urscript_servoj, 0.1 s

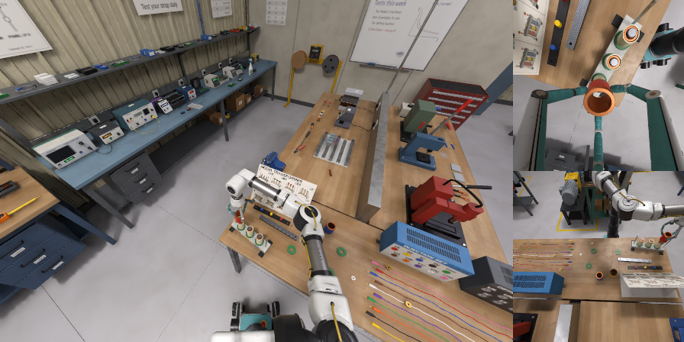R joints 83 8 -80 66 -100 95 97, 576 88 195, 0 0 -100, -76 64 0, 52, tips 0 -30 198, 29 16 199, -30 17 199. Torso joints 491. Base. Camera 60 -5 1137, 68 -1 -73, -2 -100 0
servoj([1.4570, 0.1428, -1.4032, 1.1471, -1.7425, 1.6577, 1.6871])
rq_move(179)
set_thumb([0.000, -0.030, 0.198])
set_index([0.029, 0.016, 0.199])
set_middle([-0.030, 0.017, 0.199])
set_torso([0.491])
set_base([0.000, 0.000, 0.0000])

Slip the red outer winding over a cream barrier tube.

servoj([1.4532, 0.1464, -1.4048, 1.1524, -1.7443, 1.6545, 1.6889])
rq_move(201)
set_thumb([0.000, -0.019, 0.195])
set_index([0.010, 0.007, 0.194])
set_middle([-0.009, 0.006, 0.193])
set_base([0.000, 0.000, -0.0001])
